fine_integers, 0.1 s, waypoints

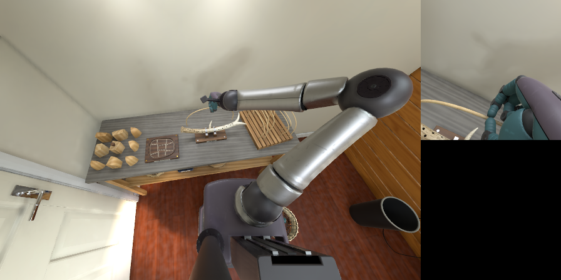R 533 153 297, 9 27 -96, 98 13 13, 0, tips 17 37 106, 19 52 108, 6 44 68, -10 41 60, -21 40 55. Base. Head 0 60. Camera 9 153 864, 50 0 -87, 0 -100 0
53315,15310,29694,-19555,-22816,-4074,0,1736,3716,10634,1939,5194,10805,640,4394,6822,-954,4092,6012,-2141,4047,5455,0,0,0,13,10478

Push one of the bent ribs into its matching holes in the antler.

53194,15354,29269,-19583,-22668,-3693,44,1754,3992,10520,1997,4873,10569,632,4416,6754,-963,4059,5990,-2087,4024,5404,86,-13,-8,-38,10385
